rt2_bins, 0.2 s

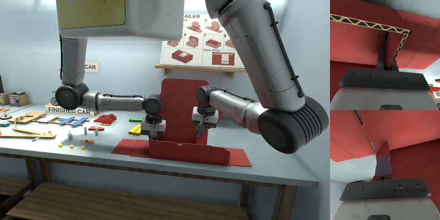R 333 -100 82, 21 22 -95, -50 86 8, 0. L 212 54 20, 1 1 -100, -51 86 0, 3. Base. Camera -369 -450 395, 76 59 -28, 62 -78 4

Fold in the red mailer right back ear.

0 115 100 141 123 147 131 255 128 128 128 128 128 128 255 128 128 128
